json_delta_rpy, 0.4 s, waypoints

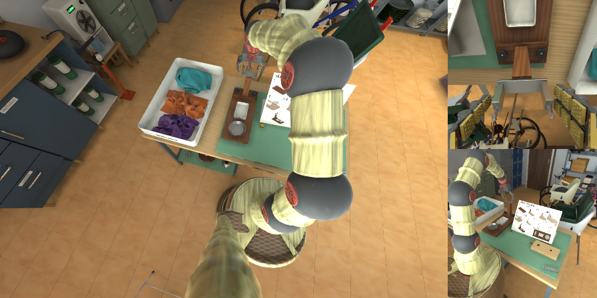R 764 119 1052, 41 -6 -91, 14 99 -1, 106. Base. Camera 36 199 1675, 36 3 -93, 9 -100 0

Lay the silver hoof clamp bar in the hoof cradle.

{"arm": {"position": {"x": -35.9, "y": -3.2, "z": 64.3}, "rotation": {"roll": 0.9, "pitch": 0.6, "yaw": -1.4}, "grip": 0.50}}
